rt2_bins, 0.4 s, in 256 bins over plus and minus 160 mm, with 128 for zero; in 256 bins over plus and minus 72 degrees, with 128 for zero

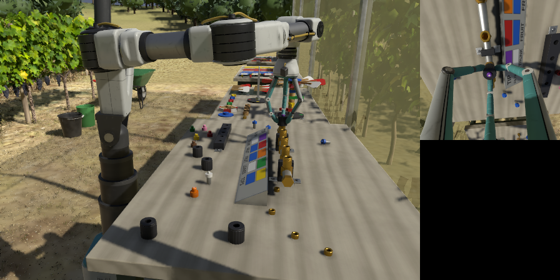R 596 -70 98, 0 0 -100, -68 74 0, 25, tips 0 -20 198, 15 10 199, -16 10 199. Base. Camera 328 -1156 387, 2 95 -31, 100 -2 0

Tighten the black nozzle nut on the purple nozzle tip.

0 128 128 128 127 128 45 240 128 128 128 128 128 128 128 128 128 128 128 128
